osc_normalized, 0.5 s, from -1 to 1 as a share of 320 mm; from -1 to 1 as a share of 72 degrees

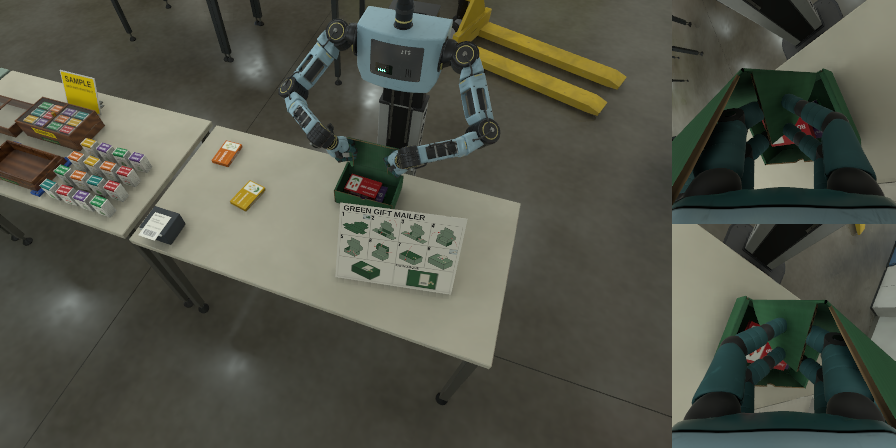R 377 -86 989, -49 34 -80, -38 75 54, 0, tips 19 -4 129, 19 10 132, -19 8 131, -19 -5 129. L 378 90 989, -49 -34 -81, 38 75 -54, 0, tips 19 5 129, 19 -9 132, -19 -8 131, -19 6 129. Base. Camera 1439 325 2190, -51 -24 -83, -36 93 -4

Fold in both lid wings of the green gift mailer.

[-0.002, 0.002, -0.001, 0.002, 0.002, 0.005, 1.00, -0.004, -0.006, 0.005, 0.000, -0.003, -0.006, 0.000, 0.000, 0.000, 0.000, 0.000, 0.000, -0.003, -0.001, 0.002, -0.004, 0.001, -0.004, 0.99, 0.000, 0.000, 0.000, 0.000, 0.000, -0.003, 0.000, 0.003, -0.006, 0.000, 0.000, 0.000, 0.000, 0.000, 0.000]
